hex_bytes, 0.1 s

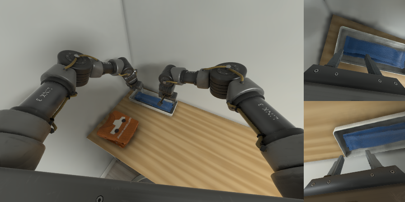R 117 593 505, 16 93 34, -91 1 41, 66. L -104 594 608, 16 93 33, 92 -1 -40, 66. Base. Head 5 50. Camera 707, 0 77 64, 100 0 0

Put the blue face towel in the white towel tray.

8117BA7948048107E76727E083878C8087EB7D3677800800800800800
